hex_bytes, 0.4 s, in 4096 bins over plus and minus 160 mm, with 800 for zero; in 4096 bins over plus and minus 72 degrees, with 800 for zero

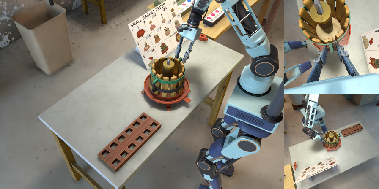R 202 993 1116, -25 93 -28, -75 -1 66, 35. Base. Camera 1176, 0 76 65, 100 1 0

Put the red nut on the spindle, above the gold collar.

8427FF6FA8057F7812BDA800800800
